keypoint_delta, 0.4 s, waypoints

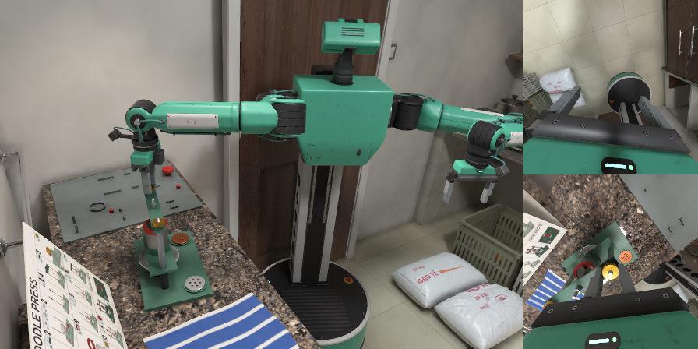R -295 577 980, -1 100 0, 8 0 100, 29. L 641 626 1045, 0 100 0, -100 0 -7, 110. Base. Camera 814, 2 47 88, 100 -3 0

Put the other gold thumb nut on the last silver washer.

R500499501488501535511501463 L500500501499499499499499499 B500500500
